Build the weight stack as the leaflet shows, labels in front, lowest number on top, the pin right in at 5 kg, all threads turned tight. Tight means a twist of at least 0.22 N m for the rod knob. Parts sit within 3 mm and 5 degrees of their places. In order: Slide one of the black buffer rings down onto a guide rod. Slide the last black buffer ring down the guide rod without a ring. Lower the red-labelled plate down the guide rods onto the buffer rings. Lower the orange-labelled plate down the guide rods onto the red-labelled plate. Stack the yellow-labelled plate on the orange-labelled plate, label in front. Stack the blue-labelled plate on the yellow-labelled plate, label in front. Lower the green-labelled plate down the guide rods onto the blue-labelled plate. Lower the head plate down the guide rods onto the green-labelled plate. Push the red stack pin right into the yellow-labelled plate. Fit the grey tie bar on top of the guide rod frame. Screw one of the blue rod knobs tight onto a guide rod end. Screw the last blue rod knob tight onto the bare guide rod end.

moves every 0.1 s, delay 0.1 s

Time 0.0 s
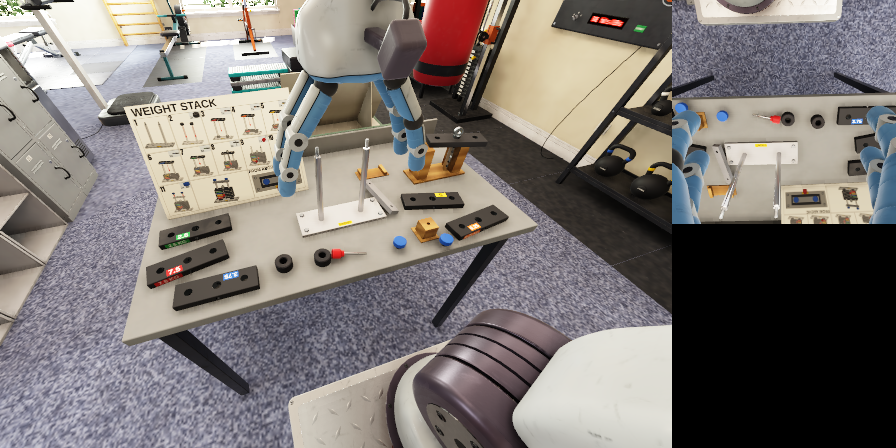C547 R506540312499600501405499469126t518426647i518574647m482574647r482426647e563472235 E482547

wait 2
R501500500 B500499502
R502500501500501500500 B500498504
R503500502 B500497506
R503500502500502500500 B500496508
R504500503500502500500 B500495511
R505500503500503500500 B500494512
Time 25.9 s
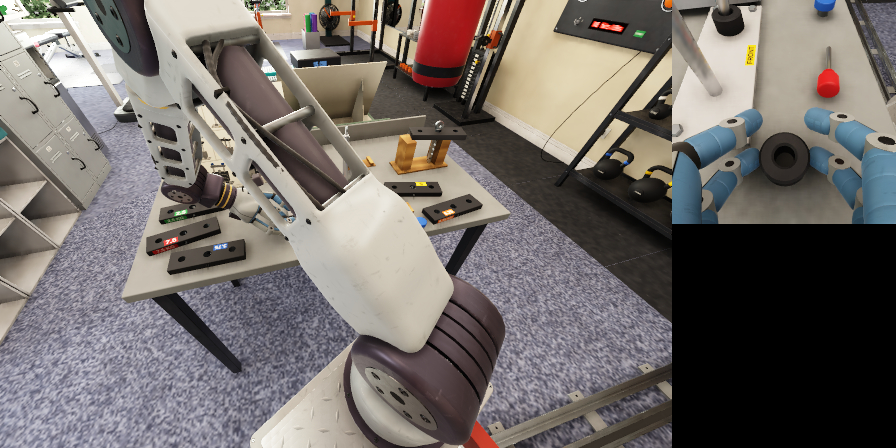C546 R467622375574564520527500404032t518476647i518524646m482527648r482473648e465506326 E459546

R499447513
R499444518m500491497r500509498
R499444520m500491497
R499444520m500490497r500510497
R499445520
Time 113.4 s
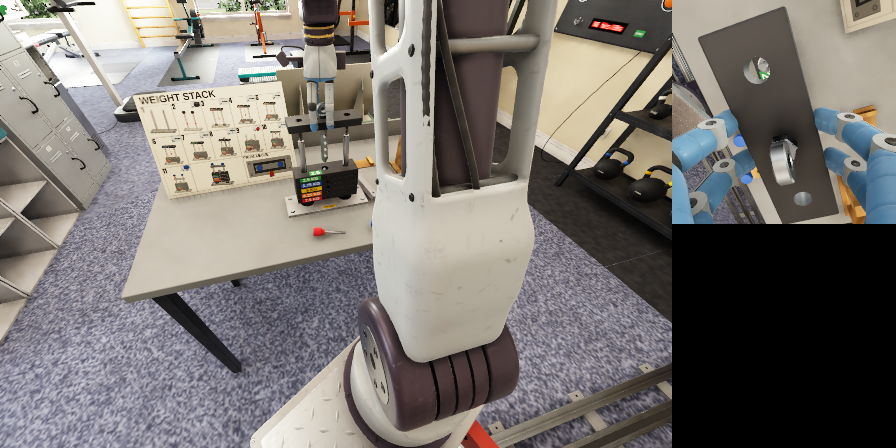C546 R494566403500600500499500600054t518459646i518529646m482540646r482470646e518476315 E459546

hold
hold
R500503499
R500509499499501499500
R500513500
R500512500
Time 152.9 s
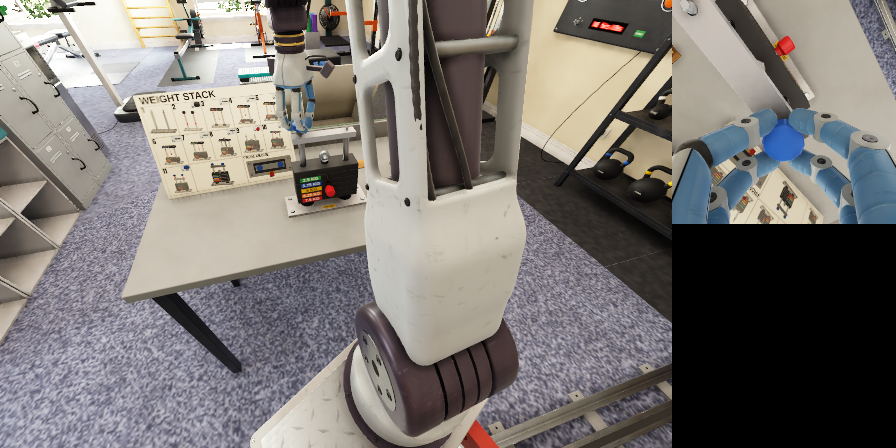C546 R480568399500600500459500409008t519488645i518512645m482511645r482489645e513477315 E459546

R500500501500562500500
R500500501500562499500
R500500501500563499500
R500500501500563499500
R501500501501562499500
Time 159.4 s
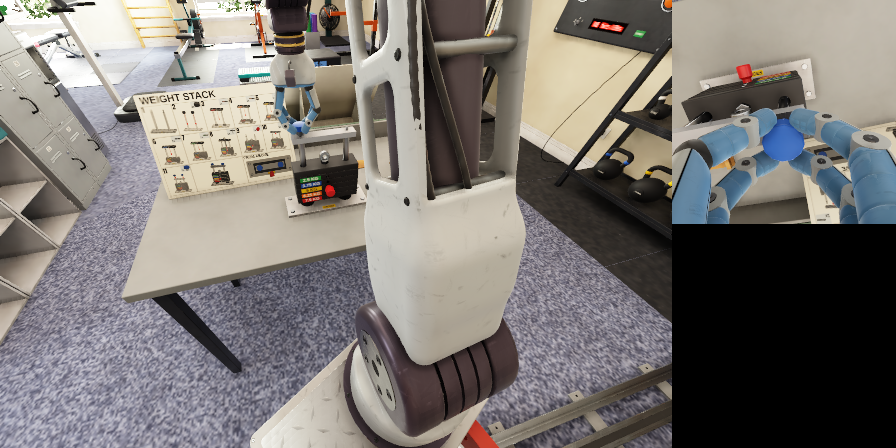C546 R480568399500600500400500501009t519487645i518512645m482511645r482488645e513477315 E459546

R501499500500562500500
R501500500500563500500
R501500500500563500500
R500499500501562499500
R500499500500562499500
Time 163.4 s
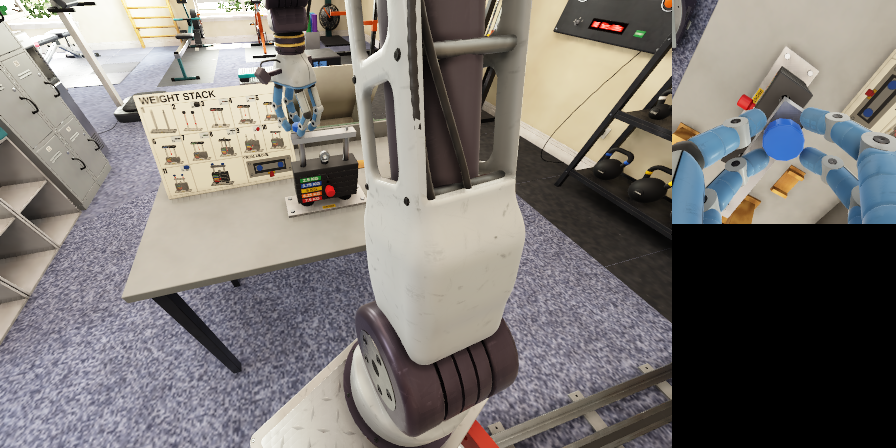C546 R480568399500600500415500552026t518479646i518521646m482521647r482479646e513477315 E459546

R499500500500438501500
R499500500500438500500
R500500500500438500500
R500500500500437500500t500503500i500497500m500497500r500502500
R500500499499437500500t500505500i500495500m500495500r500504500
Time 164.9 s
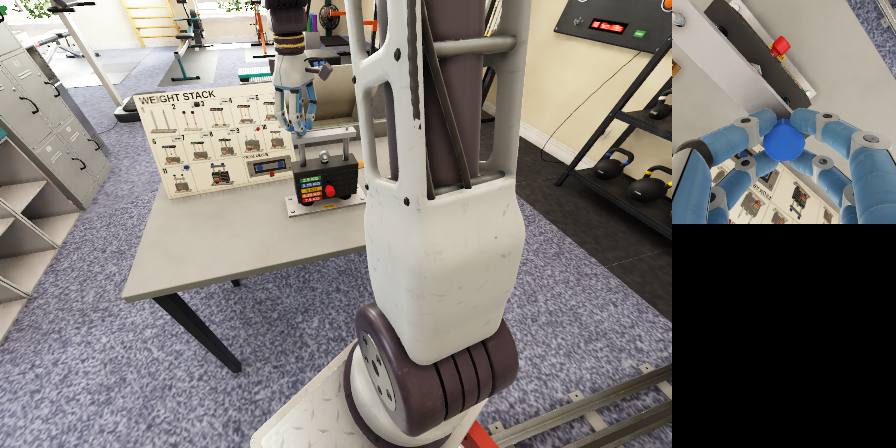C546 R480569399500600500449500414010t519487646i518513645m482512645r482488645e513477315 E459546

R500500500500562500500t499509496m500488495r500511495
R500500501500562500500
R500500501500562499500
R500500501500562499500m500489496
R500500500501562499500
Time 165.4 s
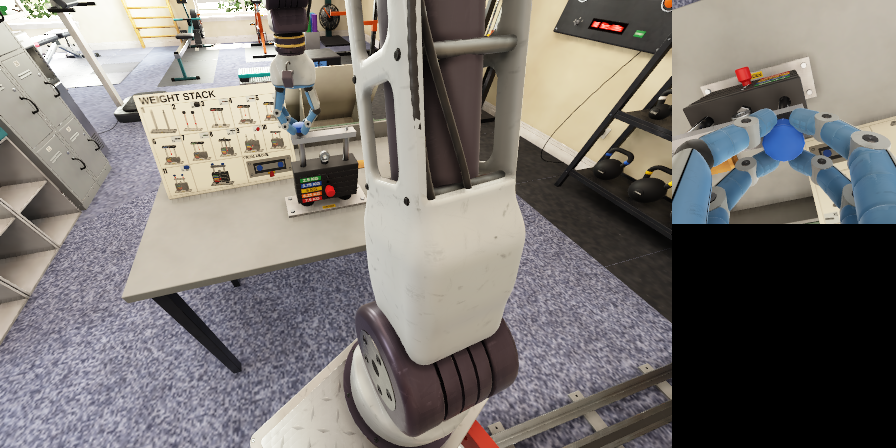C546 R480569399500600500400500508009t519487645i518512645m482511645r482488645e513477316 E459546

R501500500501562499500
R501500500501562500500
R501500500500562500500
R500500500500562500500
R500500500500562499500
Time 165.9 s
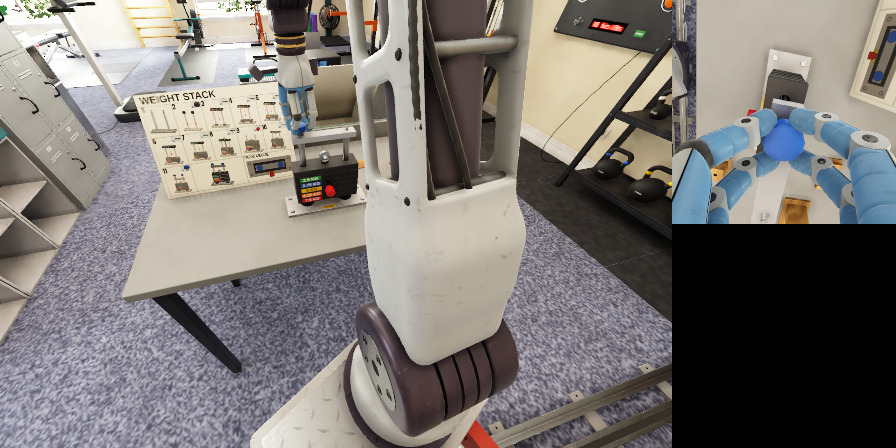C546 R480569399500600500463500593009t519487645i518512645m482511645r482488645e513477315 E459546

R500500500501563499500i500489496m500490496r500510496
R500500500501563499500
R500500500500562500500
R500500500500562500500
R500500500500562499500t500508497i500490496m500491497
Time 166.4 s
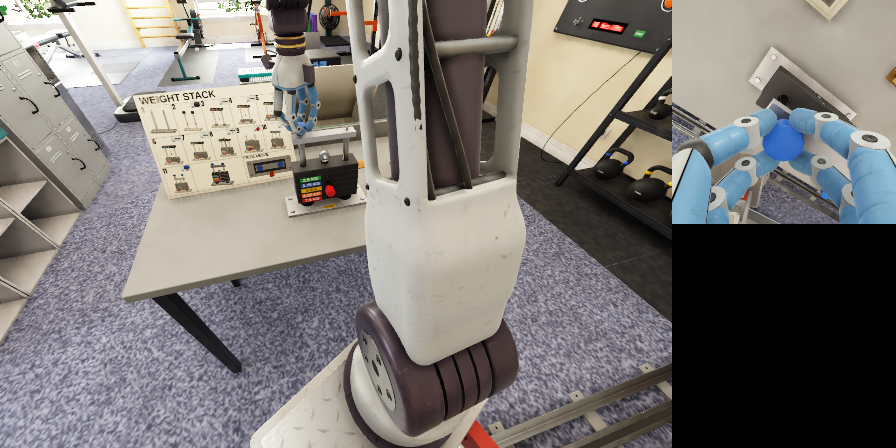C546 R480569399500600500567500574009t519487645i518512645m482511645r482488645e513477315 E459546

R500500500500562499500r500510496
R500500500500562499500r500509496
R500500500501562499500t499507497i500491496m500492496
R499500500501562499500t500504498i500495498m500495498r500505498
R499500500501562500500t500501500i500499500m500499500r500501500
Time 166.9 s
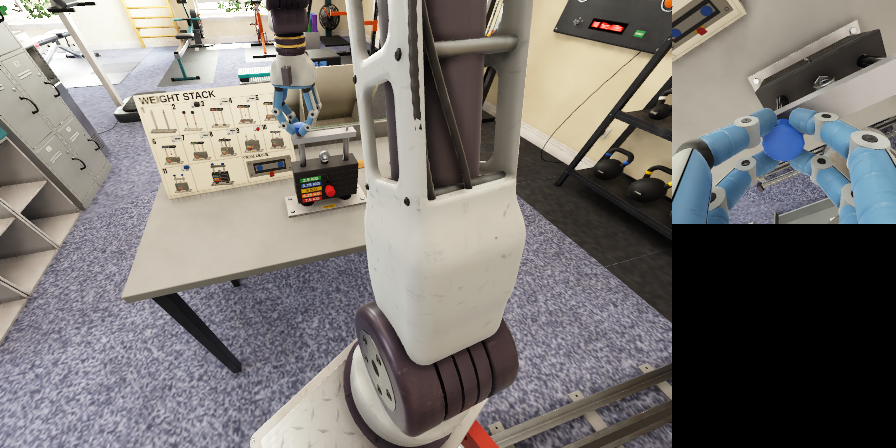C546 R480569399500600500596500472008t519488645i518512645m482511645r482488645e513477315 E459546

R500500500500551500500t500499500i500501500m500501500r500499500
R500500500500528500500
Rt500499500i500501500m500501500r500499500
Rt500499500i500501500m500501500r500498500
Rt500495500i500505500m500504500r500495500
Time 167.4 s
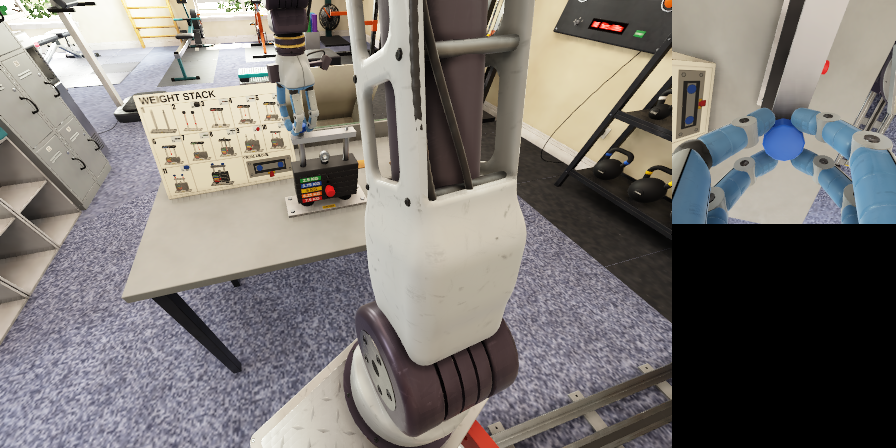C546 R480569399500600500556500417012t519486646i518514646m482513646r482487645e513477315 E459546

Rt499493500i500507500m500508500r500492500
R500500500500484500500i500508501m500509501r500493501
R500500500500460500500i500504501m500505501r500497501
R500500500499444500500t500500501
R501500500499439501500i500499500
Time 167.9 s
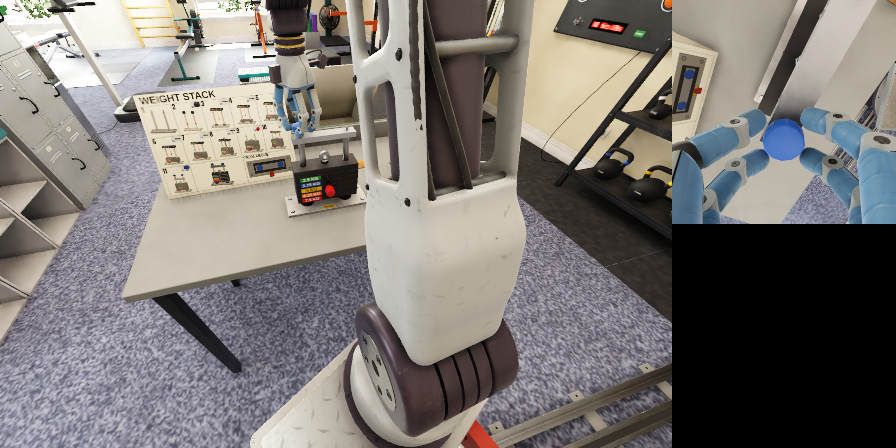C546 R480569399500600500576500434027t518479646i518522647m482521646r482479646e513477315 E459546

R501500500500438501500i500499500
R501500500500437501500
R500500500500437500500
R500500501500438500500
R500500500499438501500
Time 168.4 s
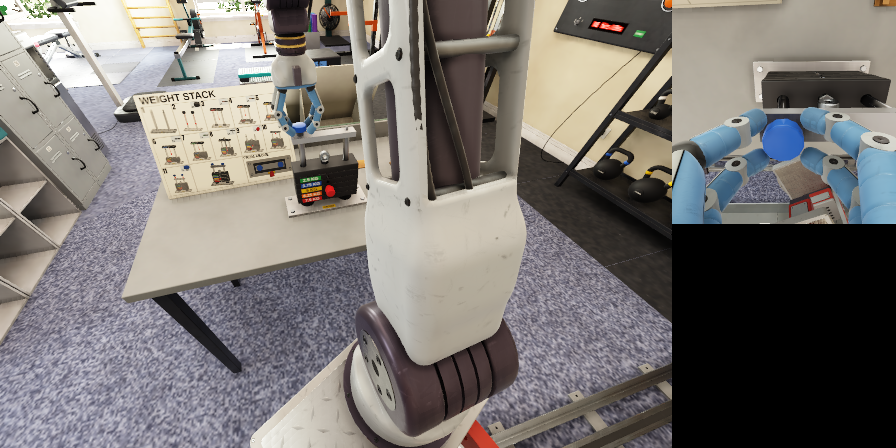C546 R480569399500600500592500539025t518479647i518521647m482521647r482479646e513477315 E459546

R500500501499438501500
R500500500500438501500
R500500500500437500500
R500500500500437500500
R499500501499438500500
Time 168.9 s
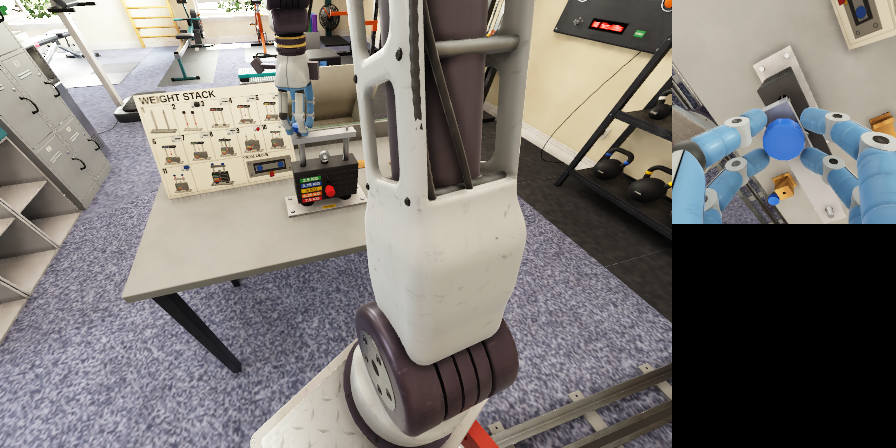C546 R480569399500600500505500600025t518479647i518521647m482521647r482479646e513477315 E459546

R500500500499438501500
R500501500499438501500
R500500500500438501500
R499500500500438500500
R500500500500437500500
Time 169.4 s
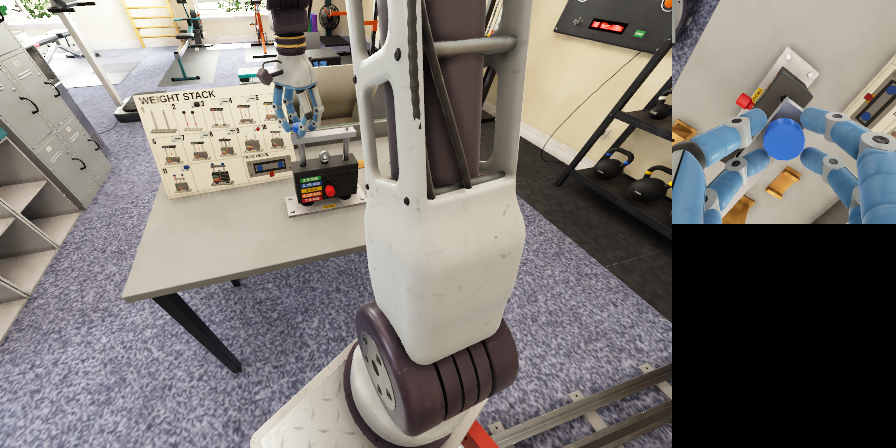C546 R480569399500600500413500548025t518479647i518521647m482521647r482479646e513477315 E459546

R500500500500437500500
R500500500499438501500
R499500500499438500500t500501500
R500500500500438500500t500504500i500496500m500496500r500503500
R500500499500438501500t500506500i500495500m500495500r500504500
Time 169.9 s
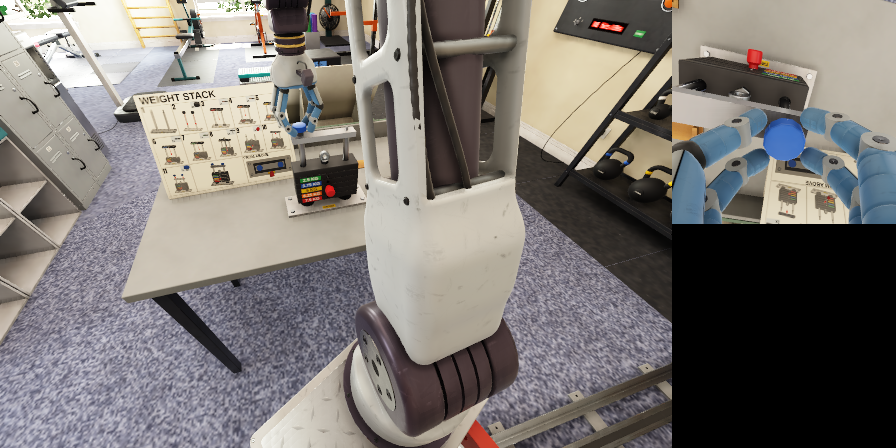C546 R480569399500600500418500442025t518480647i518521647m482521647r482479646e512477316 E459546

R500500499499438501500i500495500m500495500r500504500
R500500500500438500500i500496500m500495500r500504500
R500500500500454500500t500502499i500497499m500497499r500502499
R500500500500480500500t500506497i500492496m500492496r500507497
R500500500500513500500t500510496i500486494m500488495r500512495
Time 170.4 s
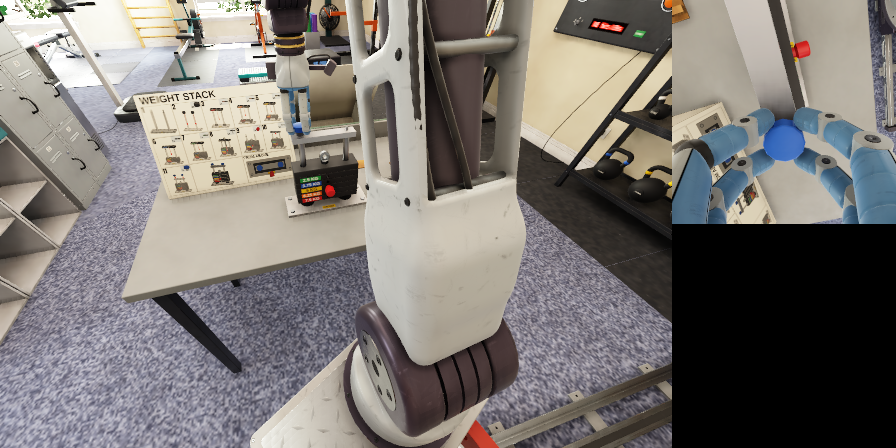C546 R480569399500600500508500400014t519485647i518515647m482515647r482484646e513477315 E459546

R500500500500541500500t500506497i500491496m500492497r500508497
R499499501500557500500i500492497
R499499501501561499500t499506498i500492497m500492497r500507498
R500499501501562499500t499507498i500490496m500490496r500509497
R500499501501562500500t499508497i500488495m500489495r500510496
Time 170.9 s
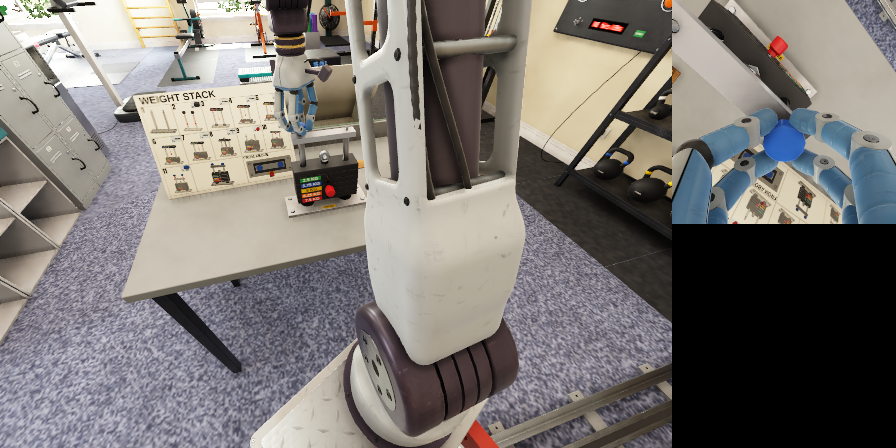C546 R480569399500600500445500416009t519488645i518513645m482513645r482487645e512477315 E459546

R500500501500562500500t500509496i500487495m500488495r500511495
R500500501500562500500t500508496i500488495m500489495r500510496
R500499501500562499500m500490496
R500499501501562499500t499507497i500489495r500509496
R500499501501562499500
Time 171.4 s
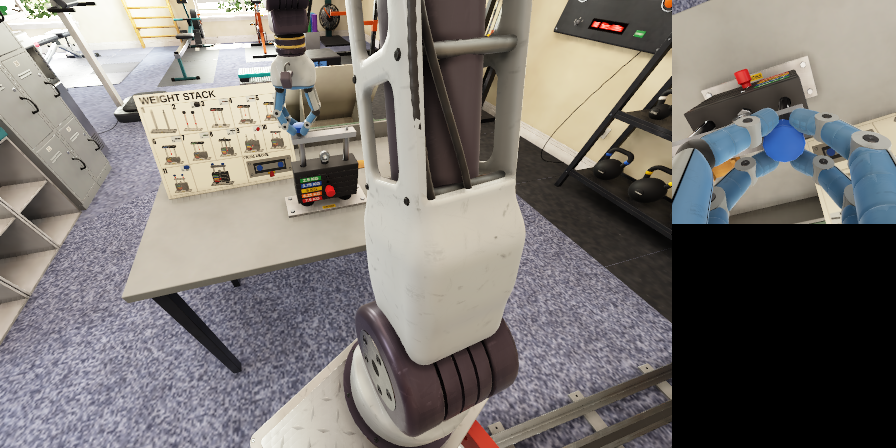C546 R480569399500600500401500512007t519489645i518512645m482512645r482488645e513477316 E459546

R500499501501562500500t499508497i500488495m500489496r500511496
R501499501500562500500
R501499500500562500500
R501500500501562499500
R501500500501562499500t499507497i500490496m500490496r500510496
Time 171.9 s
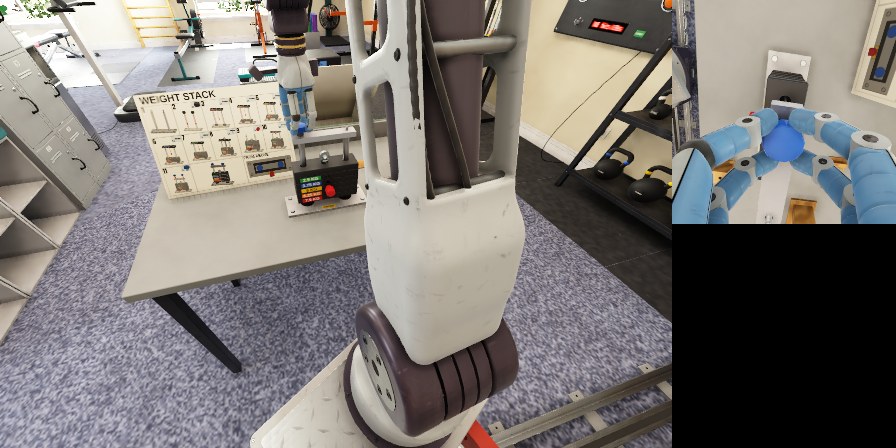C546 R480569399500600499467500594007t519488646i518512645m482512645r482487645e513477316 E459546

R500500500500562499500i500491496m500491496r500508496
R500500500500562500500t500506498i500492497m500492497
R501500500501562500500r500507497
R501499499501563499500r500508497
R500500499500563499500t499506497
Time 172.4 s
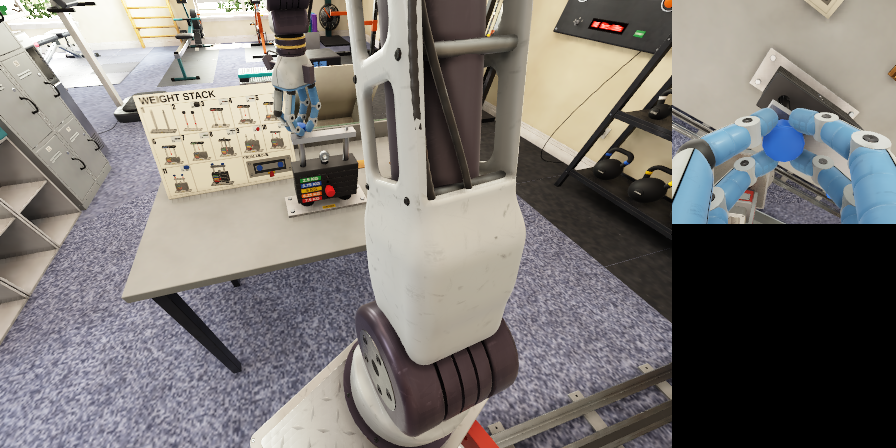C546 R480569399499600500570500571008t519488646i518512645m482512645r482487645e513477315 E459546

R500500500500562499500m500493497r500507497
R500500500500562499500
R500500500500562499500r500508497
R499500500501562500500t500504498i500494497m500494497r500506497
R499500500501562500500t500498500i500500499m500500499r500500499
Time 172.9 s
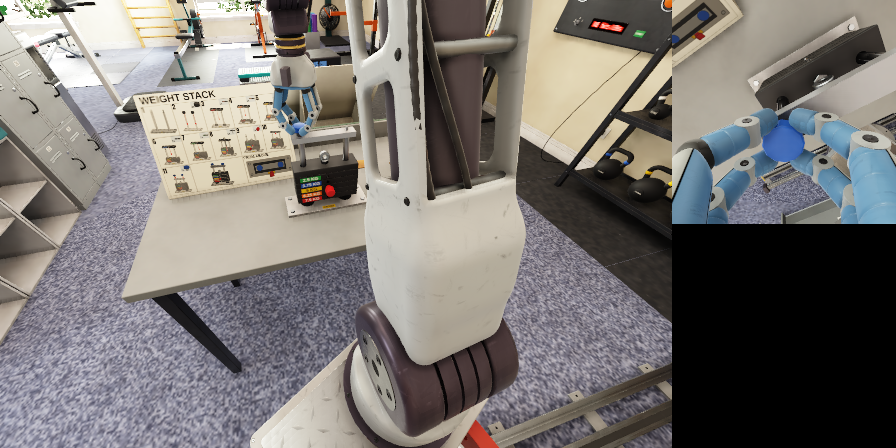C546 R480569399500600500595500468008t519488645i518512645m482512645r482487645e513477315 E459546

R500499500500546500500t500493501i500507501m500507501r500494501
R500499500500522499500t499491501i500508502m500508502r500492502
R500500500500506499500t499492501i500509502m500508502r500492502
Rt500496501i500505501m500504501
Rt500499500i500502500r500498500
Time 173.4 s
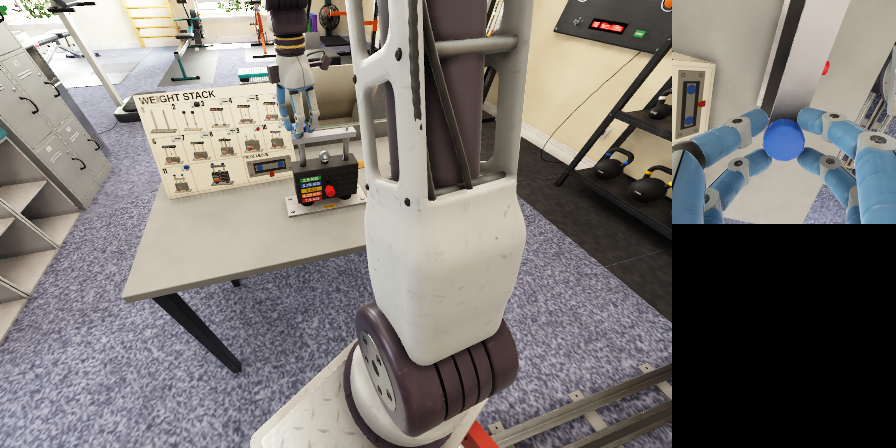C546 R480569399500600500556500417024t518479646i518520647m482520647r482480646e513477315 E459546

R500500500500484501500
R500500500500460501500t500501500i500499500r500501500
R500500500500444500500
R500500500499439500500
R500500500499438500500
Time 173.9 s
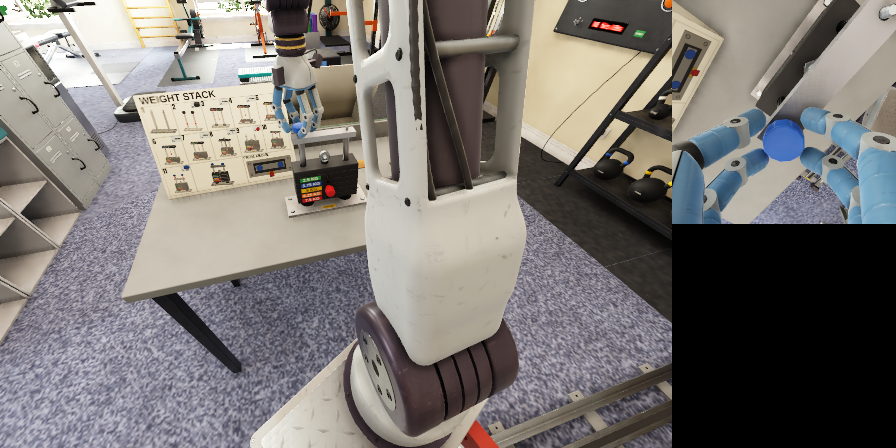C546 R480569399500600501588500452026t518479647i518521647m482521647r482479646e513477315 E459546

R501500500500437501500
R501500500500437501500
R501500500499438501500
R500500500499438500500
R500500500500437500500
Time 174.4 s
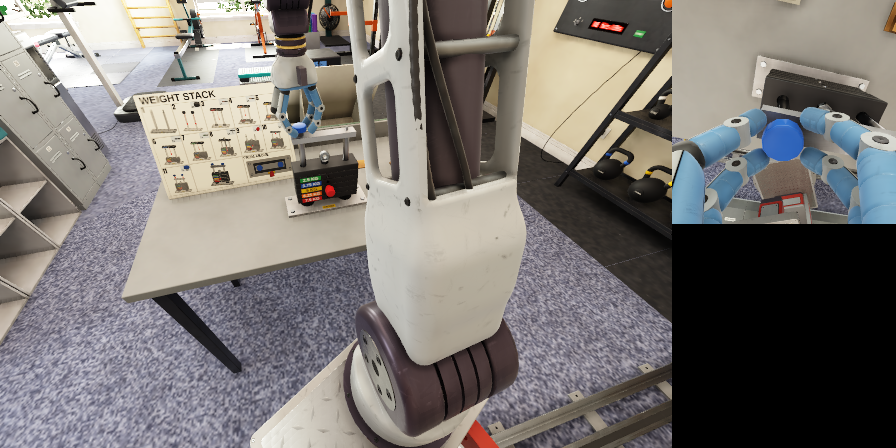C546 R481569399500600500581500558026t518479647i518521647m482521647r482479646e513477315 E459546

R499500501500437501500
R500500501499438501500
R500500501499438501500
R500500500500438500500
R500500500500438500500
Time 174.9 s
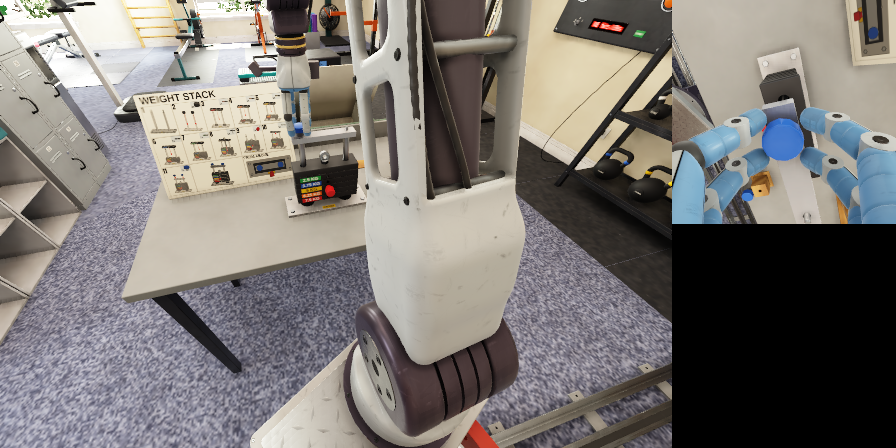C546 R480569400500600500483500599026t518479647i518521647m482521647r482479646e513477316 E459546

R499500500500438500500
R500500500499437501500
R500500500499437501500
R500500500499438500500
R499500500500438500500
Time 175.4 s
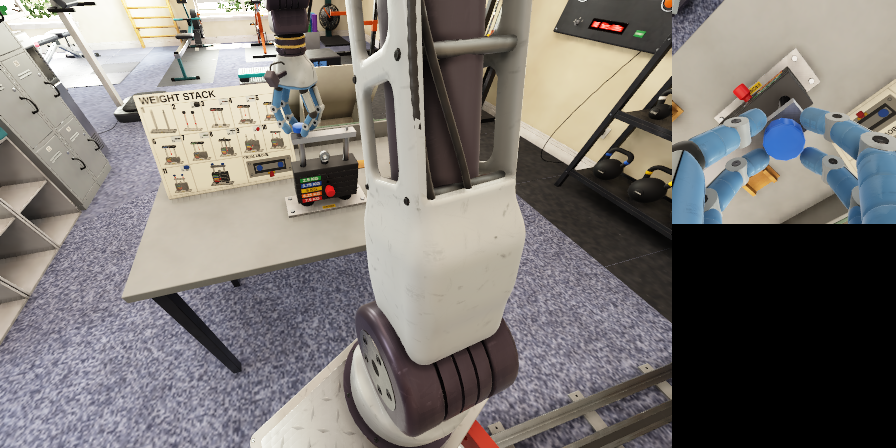C546 R480569400500600500404500527026t518479647i518521647m482521647r482479646e513477316 E459546

R499500500500438501500
R500500500500438501500i500499500m500499500
R500500499500437500500t500501500m500498500r500501500
R500500499500437500500t500505499i500492498m500492498r500507498
R500500500499438500500t500502500i500498500m500498500r500501500
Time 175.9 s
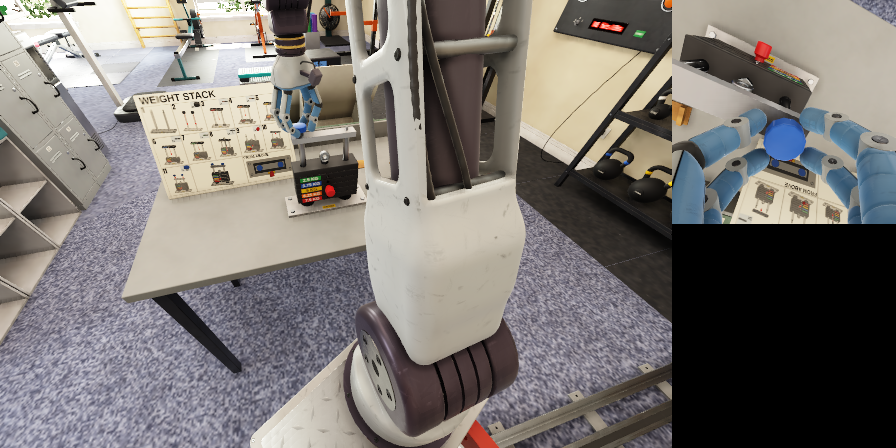C546 R480569399500600500434500425025t518479647i518520647m482521647r482479646e513477315 E459546

R500500500499438500500t500503499i500495499m500495499r500504499
R500500500500453501500t500507498i500490497m500490497r500509497
R500500499500477501500t500513495i500482492m500482492r500518493
Rt500514495i500479491m500480491r500520492
Rt500511496i500483493m500486494r500514495
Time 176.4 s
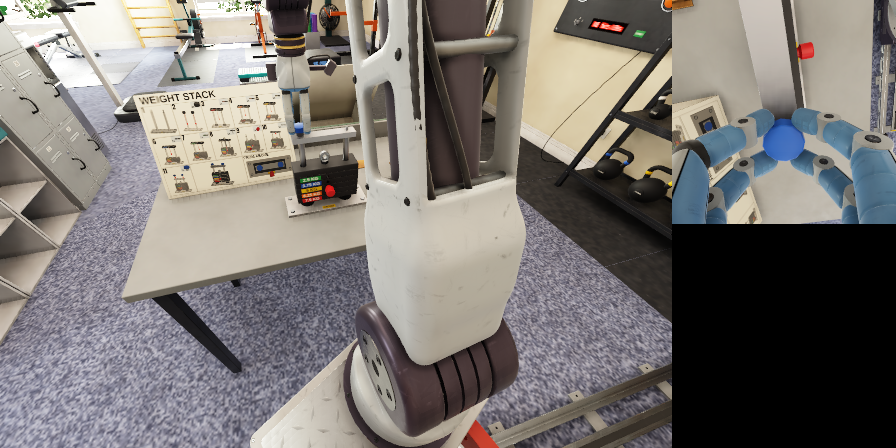C546 R480569399500600500514500401011t519486645i518513645m482511645r482488644e513477315 E459546

Rt500507497i500488495m500492497r500508497
hold
hold
R500500501500525499500
R500500501500550499500
R500500501501561499500t499507497m500489495r500510496
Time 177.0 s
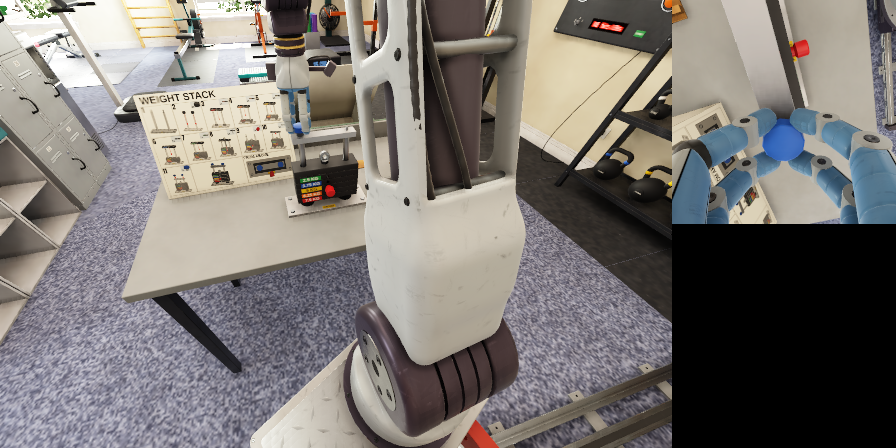C546 R480569399500600500492500400010t519487645i518513645m482511645r482489644e513477315 E459546

R500500501501562500500t499509496i500485493m500487494r500512495
R500500501500563500500t499510496i500483492m500485493r500514494
R501500501500563500500t499511495i500482491m500484492r500515493
R501500501500563499500
R500500500500562499500i500482492
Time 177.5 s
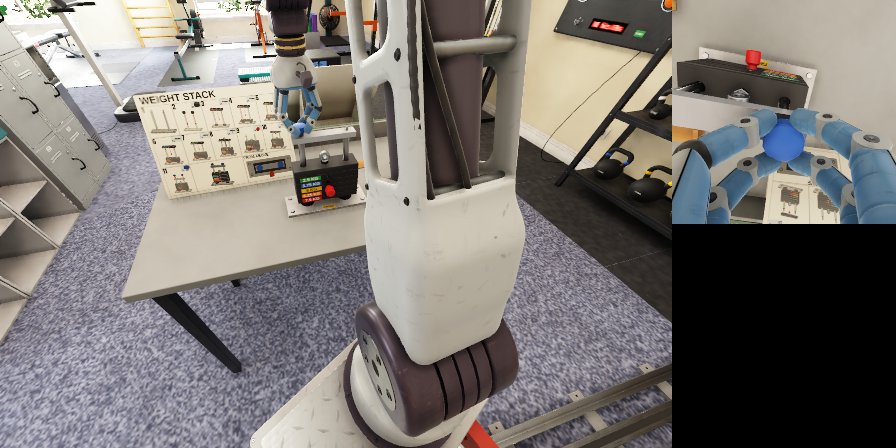C546 R480569399500600500407500464009t519488645i518512645m482510644r482490644e513477316 E459546

R500499500500562499500
R501499500500563499500
R501500500501563499500
R501500500501562500500
R500499500501562500500
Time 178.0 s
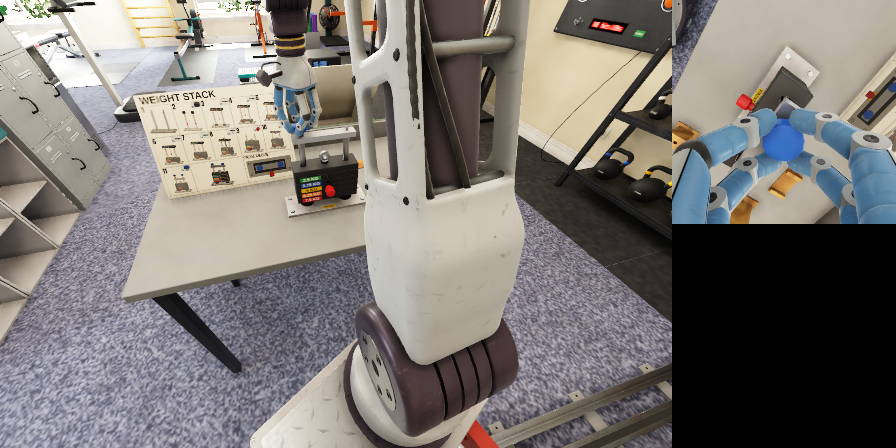C546 R480569399500600500427500568009t519487645i518512645m482510644r482490644e512477316 E459546

R500499500500563500500
R500500500500563499500
R500500500500563499500t499506498i500490496m500492497r500508497
R500500499501562499500
R500500499501563500500t500508496i500488495m500489495r500510496
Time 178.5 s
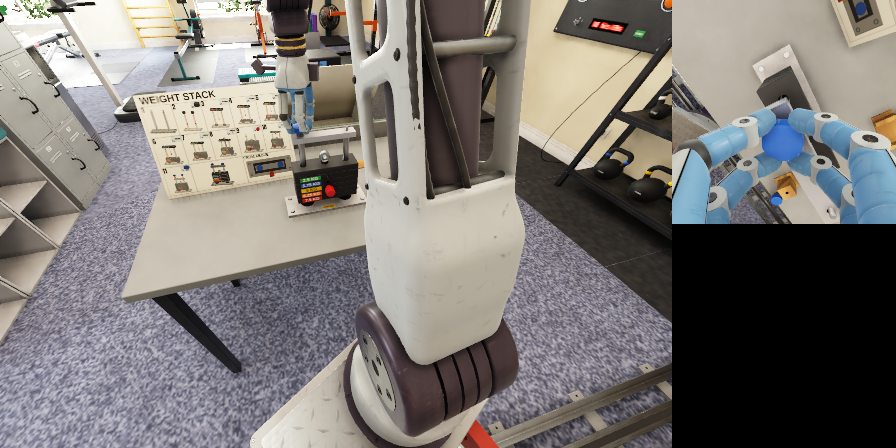C546 R480569399500600500530500595009t519486645i518511645m482510644r482490644e513477316 E459546

R500500500500493500500t500511495i500487494m500486494r500511495
Rm500486493r500509495
Ri500486494r500511495
Rt498508497i500484493m500490495r500513494
hold
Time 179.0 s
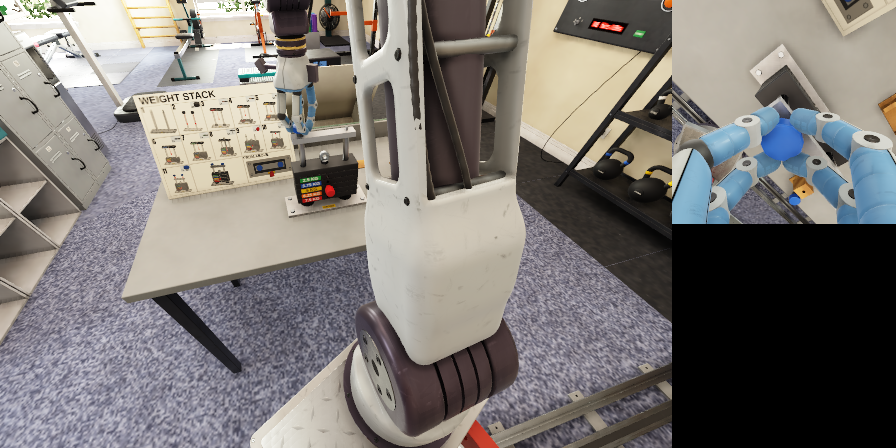C546 R481569399500600500534500594007t521489644i518513645m482506643r482489644e513477315 E459546

R499500500500501500500t498508496i500482492m500489494r500515493
R499500500500511500500
R499500500500523500500
R499500500500520500500
hold
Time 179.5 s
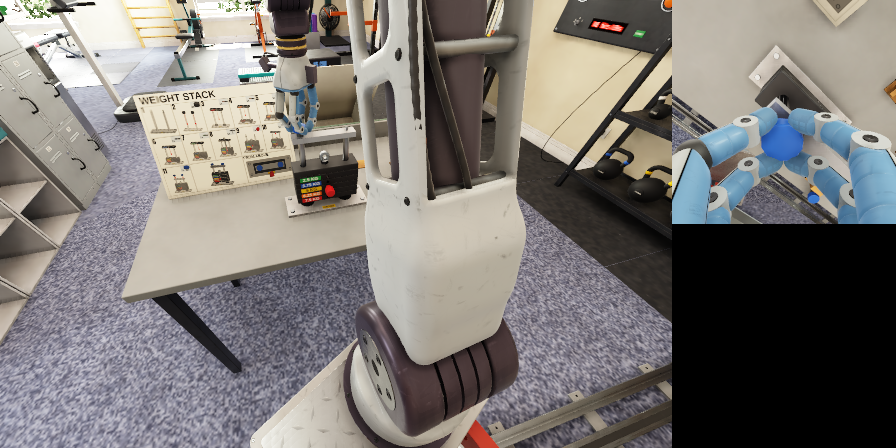C546 R481569399500600500553500585008t520487645i518511644m482508643r482491643e513477315 E459546

Rt499511495i500484493r500511494
hold
hold
R499500500500505499500
R499500500500508499500
R499500500499507500500
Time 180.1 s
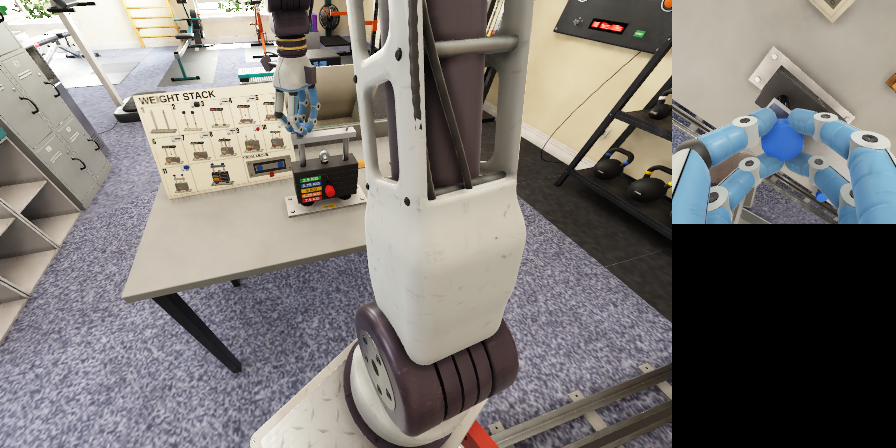C546 R481569399500600500556500583008t520487645i518511644m482508644r482492643e513477315 E459546

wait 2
Rt499510496i500488495m500489495r500508497
Rt500504498i500495498m500496498r500503498
Rt500499500i500500501m500501500r500499500
Ri500501500
Rt500499500r500499500
R499500500i500501500m500501500r500498500
Rt500498500i500503500m500502500r500496500
Rt499492500i500510501m500510501r500488501
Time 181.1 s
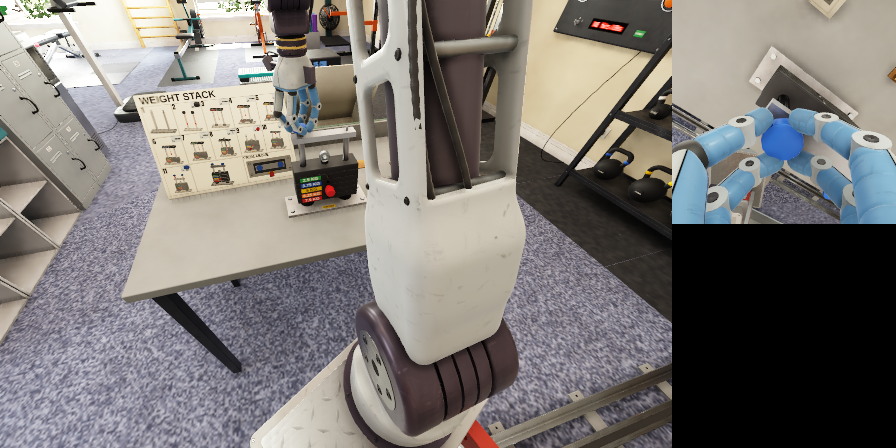C546 R481569399500600500560501580011t520484645i518512644m482510644r482492643e513477315 E459546

Rt499488501i500515502m500515502r500482503
Rt499488501i500515502m500514502r500479503
Rt499496501i500507501m500507501r500488502
Rt500502501i500501501m500502501r500497501
Ri500498500r500502500
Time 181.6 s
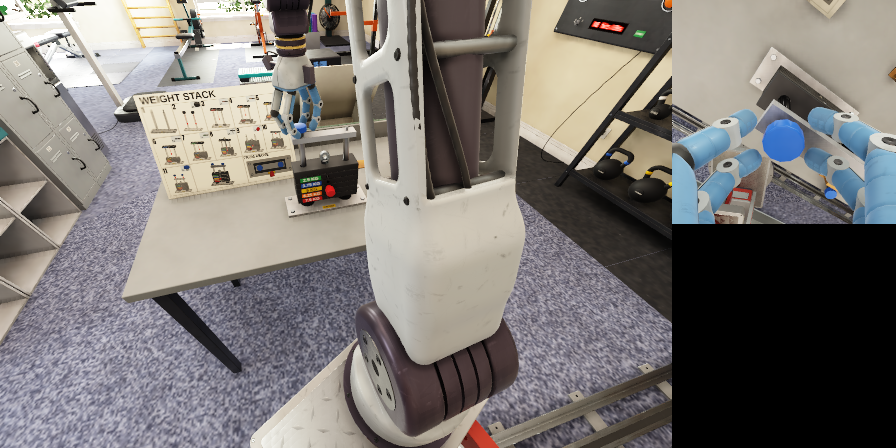C546 R480569399500600499561501579039t518472646i518527646m482525646r482472646e513477316 E459546

Rr500503500
hold
hold
R500487500
R502476500500498500500t500498500i500501500m500502500r500499500
R511477497501491500500t500497500i500503500m500503500r500497500
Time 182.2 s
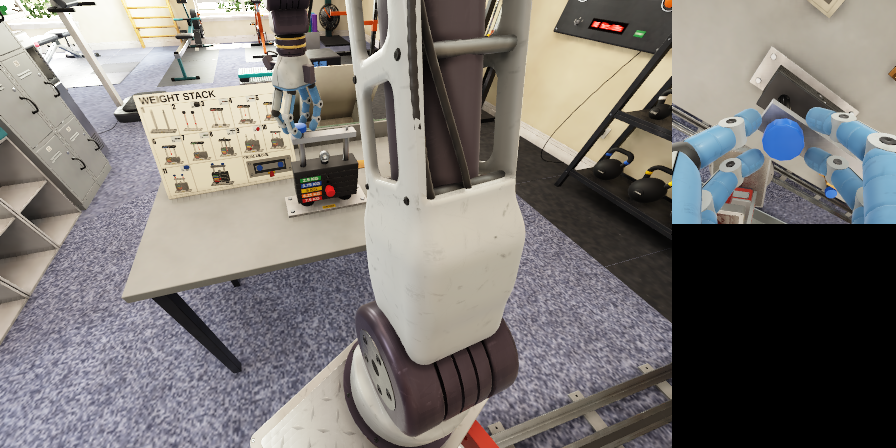C546 R481568399500600499561501579034t519475647i518525646m482525647r482475646e513477315 E459546

R521489494500482500500
R533501490500472500500
R541511488499464500500
R547515486500459500500
R549517486500457500500
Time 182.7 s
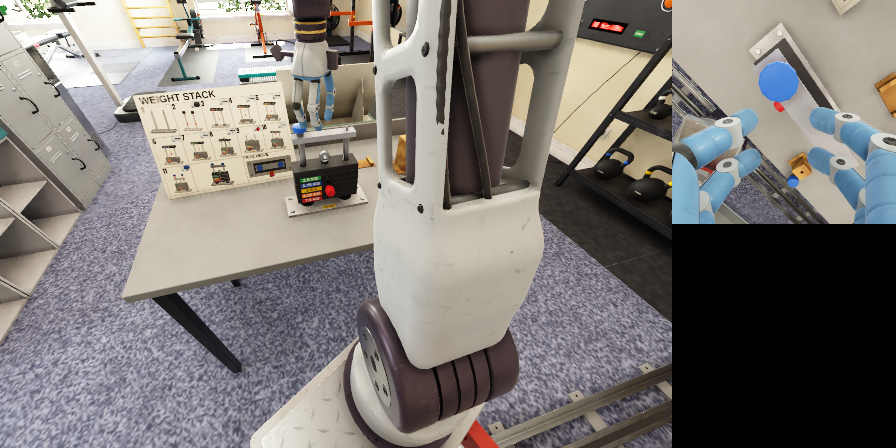C546 R493564396500600500527500596040t519472647i518528646m482528647r482472646e518474309 E459546

R550517484500455500500
R550518485499455500500
R550518485499455500500
R550518485500455500500
R550517484500455500500
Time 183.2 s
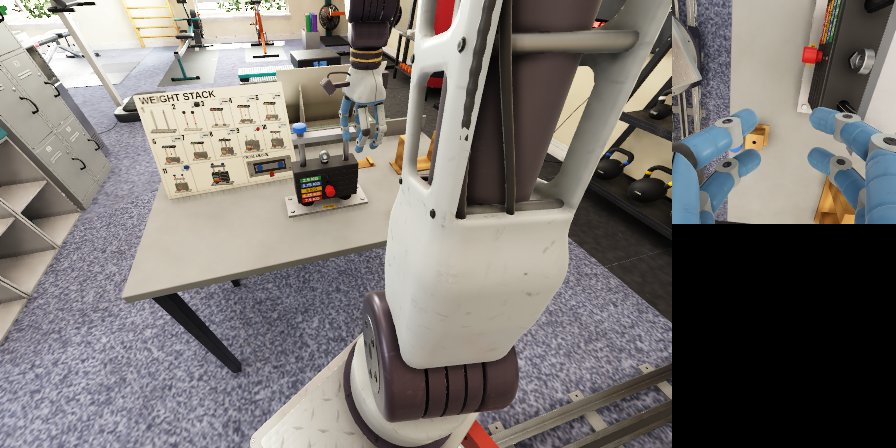C546 R519573388500600500451500587040t519472647i518528646m482528647r482472646e526471302 E459546

R550517485500455500500
R548518486500455500500
R546520486500455500500
R543523487500455499500
R540525488500455499500
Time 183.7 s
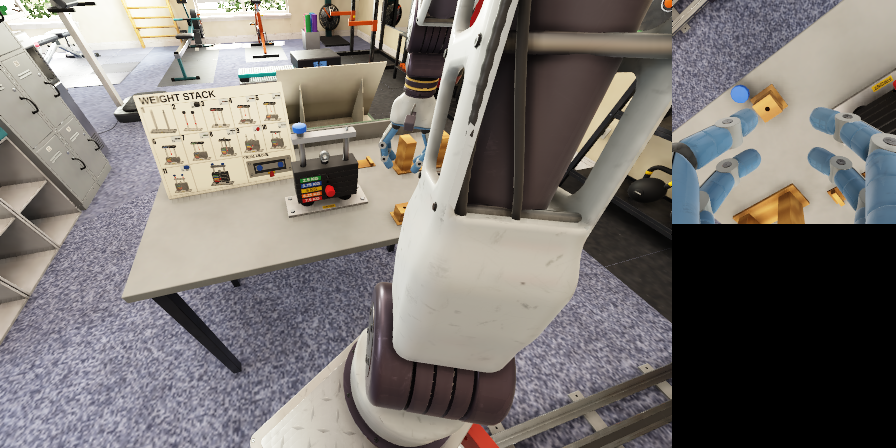C546 R545583381499600500403499524040t519472647i518528646m482528647r482472646e533471301 E459546

R534529490500455500500
R527534492500455500500
R516541495500457500500
R507545497500461499500
R502543499500470499500
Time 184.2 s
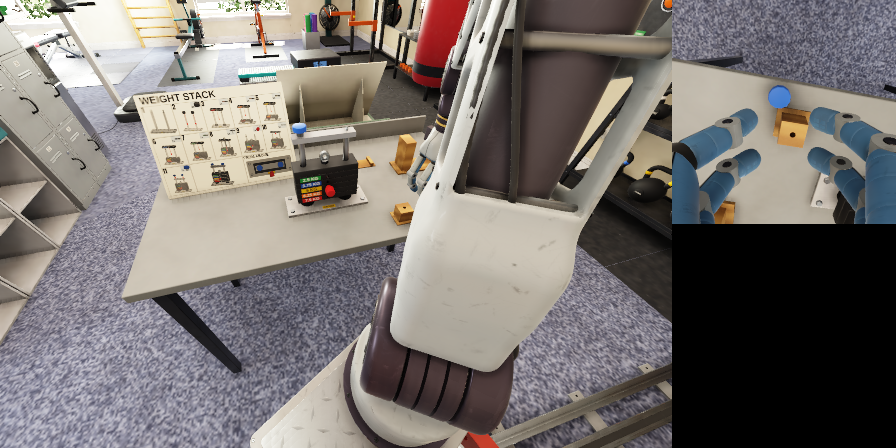C546 R561599376499600500415500448040t519472647i518528646m482528647r482472646e539474309 E459546

R500537500501479500500
R500530500501488500500
R500523500500494500500
R499513500
R500505500
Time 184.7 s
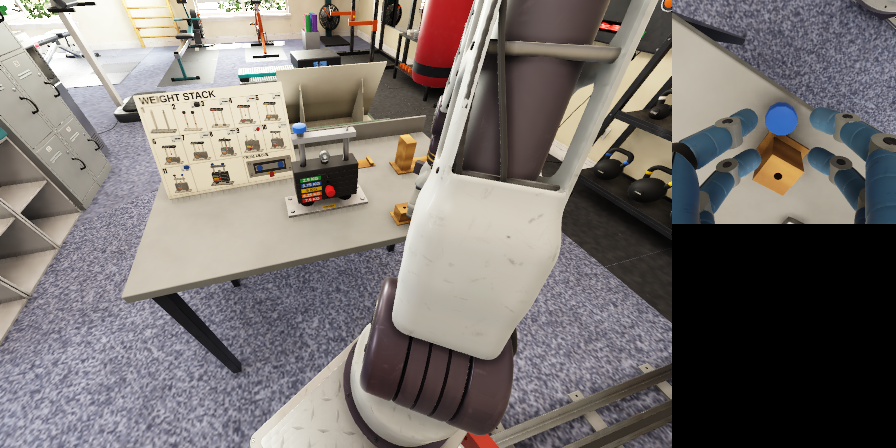C546 R562618376500600500438500422040t519472647i518528646m482528647r482472646e544480321 E459546

hold
R500500500
R500501500
R501508501
R503515501
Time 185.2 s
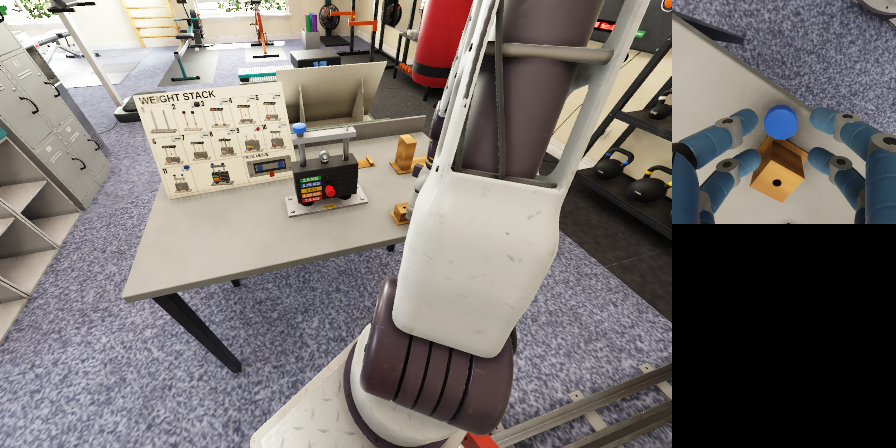C546 R562619376500600500438500421040t519472647i518528646m482528647r482472646e544480322 E459546

R503518501
R501516500
R500510500
hold
hold
